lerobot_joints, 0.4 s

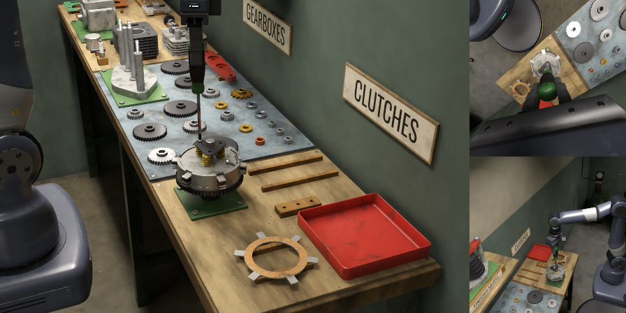R joints -18 14 83 0 83 -140, 429 121 306, -1 -1 -100, 37 93 -1, 31. Torso joints 478. Base. Camera 83 -880 715, 33 79 -51, 92 -39 0
{"j1.pos": -18.2, "j2.pos": 14.4, "j3.pos": 83.3, "j4.pos": -0.2, "j5.pos": 82.8, "j6.pos": -140.3, "grip.pos": 28, "t1.pos": 478.1, "forward.pos": 0.0, "left.pos": 0.0, "turn_left.pos": 0.0}

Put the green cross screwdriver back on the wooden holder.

{"j1.pos": -17.2, "j2.pos": 13.2, "j3.pos": 82.5, "j4.pos": -0.4, "j5.pos": 84.6, "j6.pos": -134.4, "grip.pos": 24, "t1.pos": 478.0, "forward.pos": 0.0, "left.pos": 0.0, "turn_left.pos": 0.0}
